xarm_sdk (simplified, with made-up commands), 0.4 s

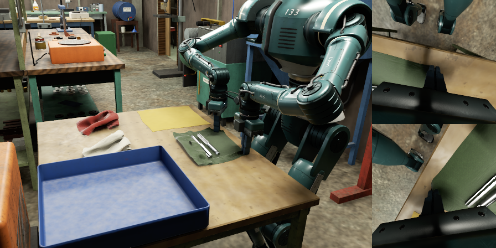R 271 -114 13, 0 0 -100, 70 71 0, 2. L 271 92 13, 2 0 -100, 1 100 0, 2. Base. Camera 873 958 518, -37 -85 -37, -92 40 2
right.set_servo_cartesian([271.4, -114.0, 13.2, -179.8, 0.0, 135.5])
right.set_gripper_position(16)
left.set_servo_cartesian([271.1, 91.6, 13.2, -179.8, 1.0, 179.2])
left.set_gripper_position(17)
base.move(0.0, 0.0, 0.0)

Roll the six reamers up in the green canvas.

right.set_servo_cartesian([271.9, -115.5, 21.4, -179.2, -0.1, 132.5])
right.set_gripper_position(34)
left.set_servo_cartesian([272.5, 92.7, 21.4, -180.0, 0.7, 182.7])
left.set_gripper_position(25)
base.move(-0.2, 0.0, 0.0)
